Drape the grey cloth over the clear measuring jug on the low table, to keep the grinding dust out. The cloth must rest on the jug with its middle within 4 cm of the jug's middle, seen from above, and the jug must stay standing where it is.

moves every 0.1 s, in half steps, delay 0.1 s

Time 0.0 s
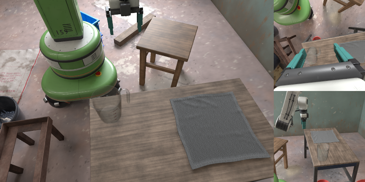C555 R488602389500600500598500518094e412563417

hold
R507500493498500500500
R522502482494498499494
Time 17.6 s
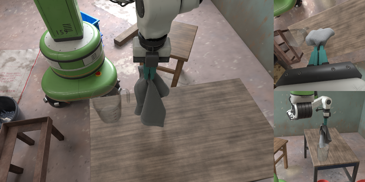C555 R505604337500600500600500502007e486574412

R414490515
R414492515e491504519
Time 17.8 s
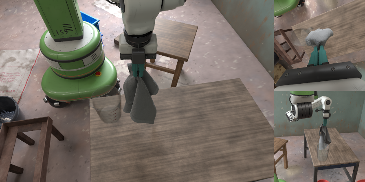C555 R496603339500600500600500503007e484576414

R416494515e493500519
R418498516e493498517
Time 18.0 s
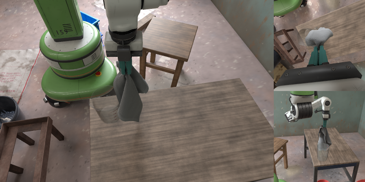C555 R487602340500600500600500503007e483576416

R420504514e493502515
R423510512e492510509
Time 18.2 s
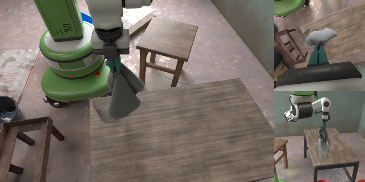C555 R479603342500600500600500503007e482576418

R425516513e489518504
R430526514
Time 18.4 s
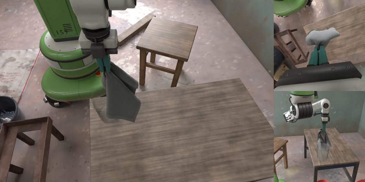C555 R471605343500600500600500503007e481578419

R437536513
R446546509
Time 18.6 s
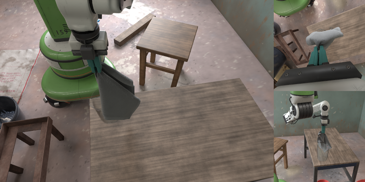C555 R464608345500600500600500503007e479581419

R452554508
R460562507
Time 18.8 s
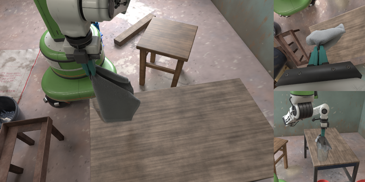C555 R459614345500600500600500503007e475585420

R466566506500498500500
R473568505
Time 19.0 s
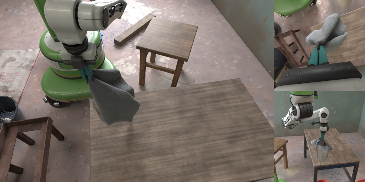C555 R455621346500600500600500503007e472589423

R477566504
R483560503
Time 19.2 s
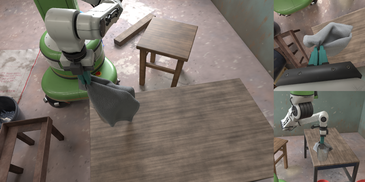C555 R452629347500600500600500504007e468592425

R487550504
R489538502
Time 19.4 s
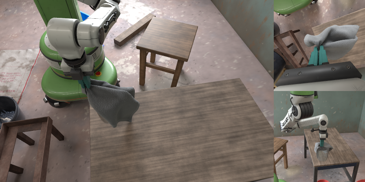C555 R451634347500600500600500504007e466593426

R494526501
R496514501
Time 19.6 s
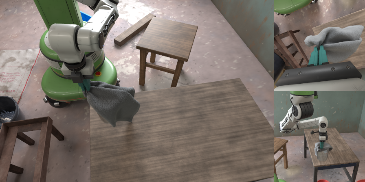C555 R450638347500600500600500504007e464594427

hold
hold
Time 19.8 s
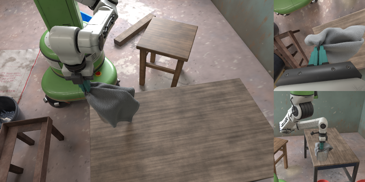C555 R450638347500600500600500504007e464594427

hold
hold
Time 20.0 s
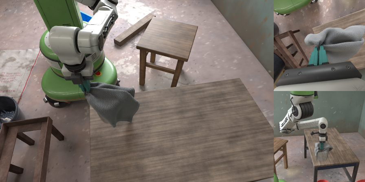C555 R450638347500600500600500504007e464594427

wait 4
R500500500500500500528
hold
hold
hold
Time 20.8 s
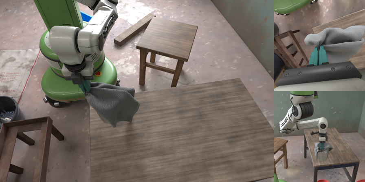C555 R450638347500600500600500504008e464594427

hold
hold
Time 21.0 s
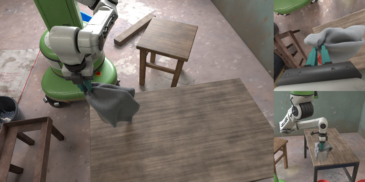C555 R450638347500600500600500504026e464594427

hold
hold
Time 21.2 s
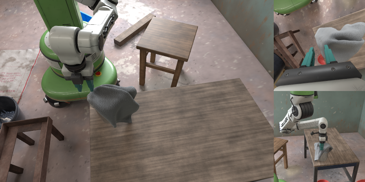C555 R450638347500600500600500504035e464594427

R500496500500500500510
R498484502
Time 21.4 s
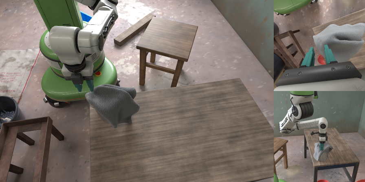C555 R450638347500600500600500504035e464594427

R496468501500500500530
R496446501
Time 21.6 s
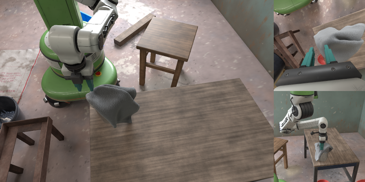C555 R450636347500600500600500504037e465594427

R494430501500500500540e534476478
R492428501500502500533e547462474
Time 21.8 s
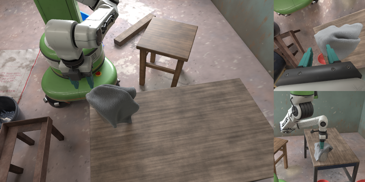C555 R449630347500600500600500504055e468592425

R492434501500502500534e555450475
R494448501e542460479
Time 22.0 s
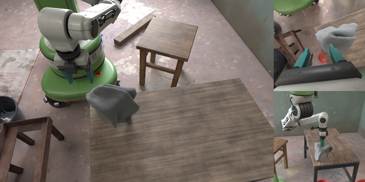C555 R448622347500600500600500503073e474587422

R496464501e523478486
R498482502
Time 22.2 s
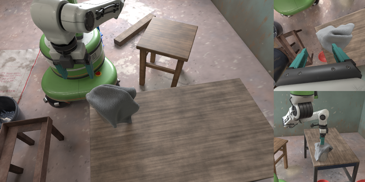C555 R448617348500600500600500503091e476584420

R500494500
hold
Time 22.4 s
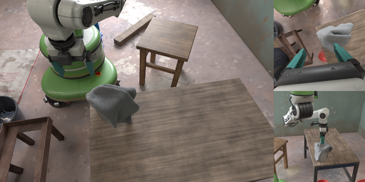C555 R448615348500600500600500503094e477584420

hold
hold
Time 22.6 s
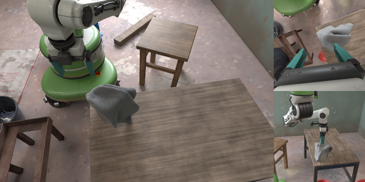C555 R448616348500600500600500503094e477584420

hold
hold
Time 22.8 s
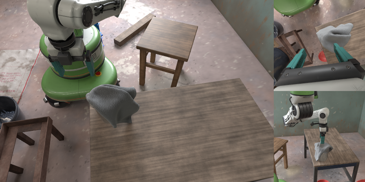C555 R448616348500600500600500503094e477584420

hold
hold
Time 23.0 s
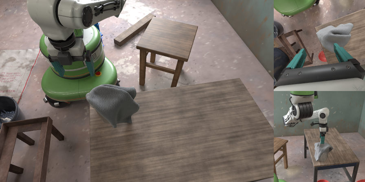C555 R448616348500600500600500503094e477584420

hold
hold
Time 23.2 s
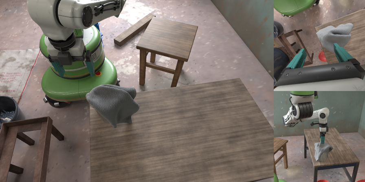C555 R448616348500600500600500503094e477584420

hold
hold
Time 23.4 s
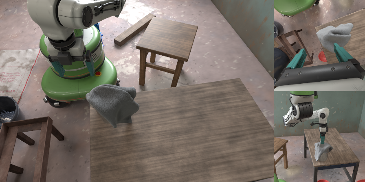C555 R448616348500600500600500503094e477584420

done
